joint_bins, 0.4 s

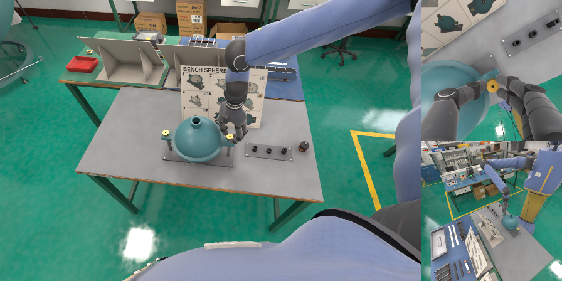R joints 99 42 -121 123 -65 -8 -51, 603 -217 180, 1 0 -100, -79 -61 -1, 17, tips 0 -21 176, 15 17 178, -15 21 177. Torso joints 867. Head -13 55. Camera 127 -23 871, 55 -13 -82, -23 -97 0

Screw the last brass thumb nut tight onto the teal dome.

125 131 128 124 131 133 121 4 128 128 128 128 128 128 128 128 128 128 128 128
